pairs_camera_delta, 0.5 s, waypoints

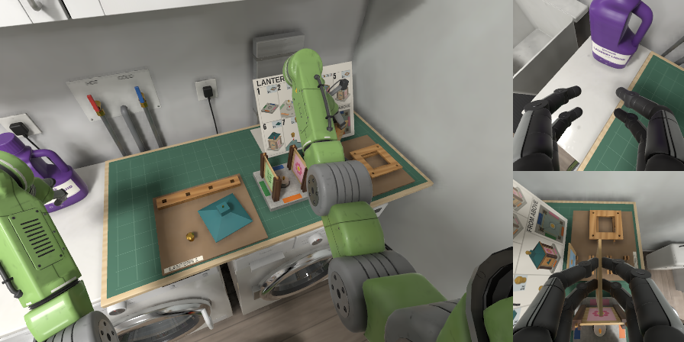R 241 -138 774, 52 42 74, 37 67 -64, 0, tips 19 -4 146, 18 9 146, -18 7 146, -18 -6 146. L -537 87 602, -47 29 84, 58 -62 54, 50, tips 18 33 146, 18 -33 146, -18 -33 147, -18 33 146. Base. Camera 711, 0 -66 -75

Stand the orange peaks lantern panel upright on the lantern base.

R: position x=-118 y=+62 z=-99 rotation rx=-1.7 ry=-1.3 rz=+2.1 thumb thumb_x=+0 thumb_y=+26 thumb_z=-16 index index_x=+0 index_y=-38 index_z=-26 middle middle_x=+0 middle_y=-35 middle_z=-25 ring ring_x=+0 ring_y=+36 ring_z=-26 | L: position x=-1 y=+0 z=+0 rotation rx=+0.0 ry=+0.1 rz=+0.0 grip=-1 thumb thumb_x=+1 thumb_y=+0 thumb_z=+0 index index_x=+0 index_y=+0 index_z=+0 middle middle_x=+0 middle_y=+0 middle_z=+0 ring ring_x=+0 ring_y=+0 ring_z=+0 | base forward=+0 left=+0 turn_left=+0.0
